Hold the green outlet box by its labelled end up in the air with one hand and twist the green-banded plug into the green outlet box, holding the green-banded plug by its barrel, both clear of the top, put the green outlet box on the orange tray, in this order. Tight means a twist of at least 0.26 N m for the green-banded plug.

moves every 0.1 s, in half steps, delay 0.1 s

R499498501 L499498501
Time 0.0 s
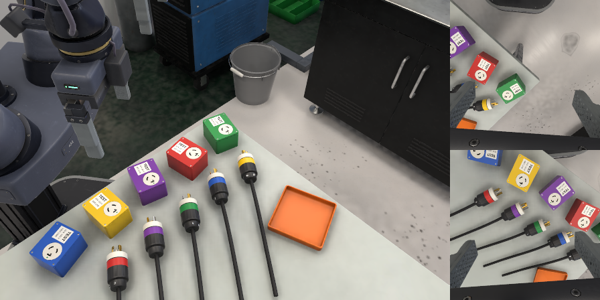C550 R458601346500600500514500599110e381531336 L465598418500600500514500599110e412529475

R499502501501502501500 L500504500497496503500
R501510501503506503495 L501512499491490505497
R506520500505510506500 L504522499484480509500
R508526500508514509495 L507532496478472515494
R511534498511520512500 L510540493472466520500
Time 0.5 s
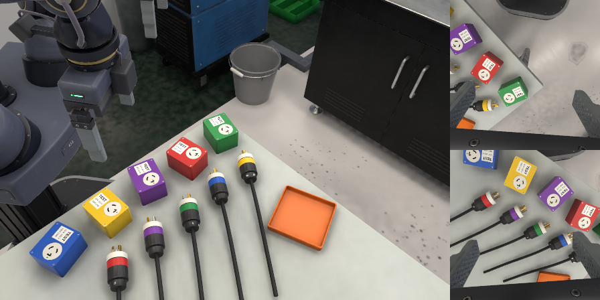C550 R459605346496600504521497598100e385531336 L467603417493599489500511599103e414529476

R514542498513524515494 L513546494468462521497
R516546499516526515500 L513546494466460522500
R516548499516528515495 L515544492466460522497
R517552498516528518500 L517544492466458522500
R520552498516528518494 L519544494466458522497
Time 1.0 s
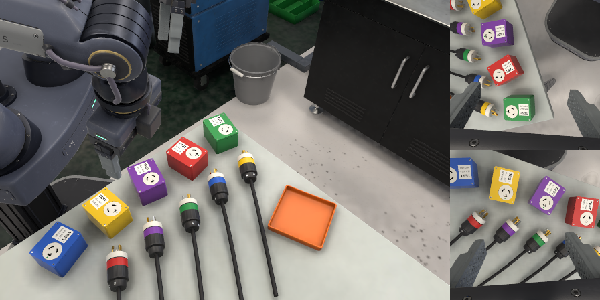C550 R463616346485597519543489590089e396534334 L471614415484589458463534587097e418531477

R520550498516530518500 L519544494466460522500
R520550498518530516494 L519544494466460522500
R520550498518528516500 L519542494466460522500
R520552498516530518495 L520544495466458522495
R521550500516530518500 L523542495466458522500
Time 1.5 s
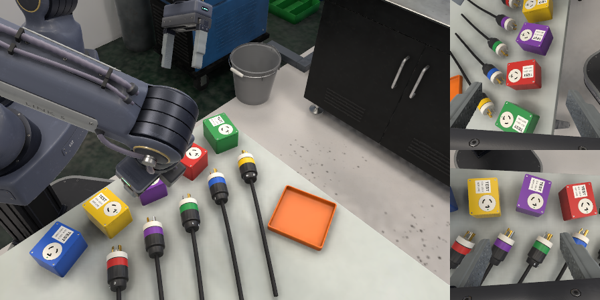C550 R470632345476588542570486570072e416543330 L477628413490565425424544548089e430537481

R521550500518528516494 L523540495466458522497
R521552500518528516500 L524542497466458522500
R523550498516530518494 L524542497466460522497
R523550498516530518500 L524542500465458524500
R523548498515530516496 L525540501466458522497
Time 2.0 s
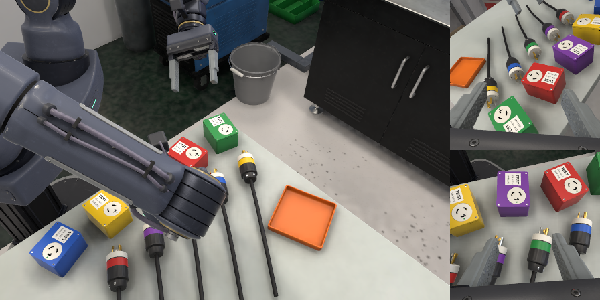C550 R476645345476577560587489548060e426553325 L483639412509541409406534506083e442546486

R521544500515528516500 L525540501466458522500e561568520
R520542498515524513497 L525542501466460522500
R517536498512520510500 L524542503469462520500
R514528498509518510500 L522536504474466519497
R510520499507514507500 L517526504480474513500
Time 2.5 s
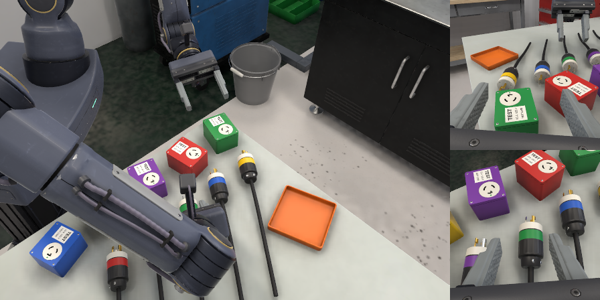C550 R482656344482565574596497526053e435566319 L491650412537518409407510464077e458565492

R506514500504510504500 L510516502487482509500
R503508500503504503500 L504510502491490505500
hold
hold
L499496501500500500500
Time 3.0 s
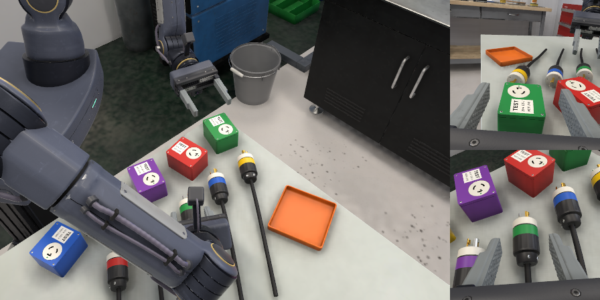C550 R483659344483562577598500521053e437571317 L493654413547512413412500453077e463574494

hold
hold
hold
R496496501 L497498500
L496496498
hold
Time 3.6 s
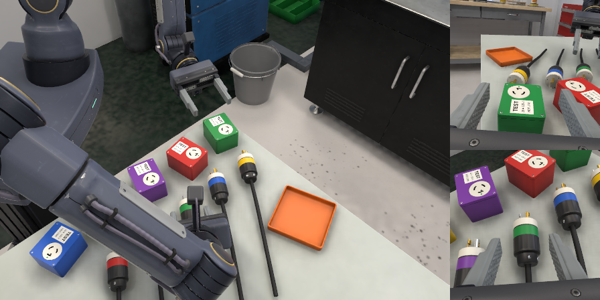C550 R483659344484562577598500521053e436571317 L493654413547512413412500453077e463574494

hold
R499502501500500500497 L500502500
R497514508 L505514490
R497528514 L512526478500500500496
R495542518 L519536467
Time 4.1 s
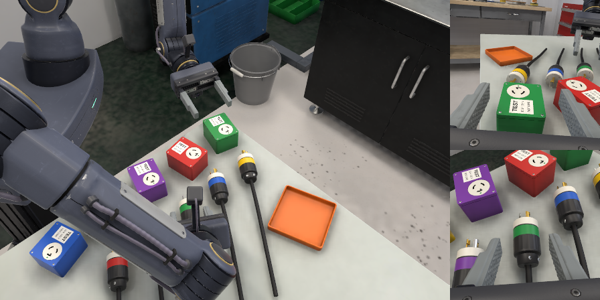C550 R483661345484562577598500521053e437571317 L494656411547512413412500453077e464575493

R493546520501500499497 L520540466500498500494
R494538517 L517534471
R495530513 L511526476
R498514507 L503514489
R499504501
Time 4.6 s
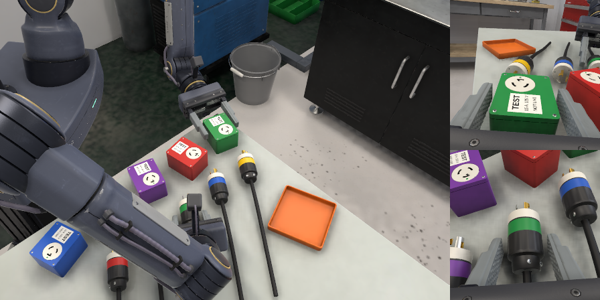C550 R482671349484561577598500521049e440577317 L498665403547512413412500452071e470586487

L499500501
R497498500499500499460 L499498501500500500460
R499498501499500499460 L499498501500500500460
R499498501500500500460 L499498501500500500460
L499500501500500500460
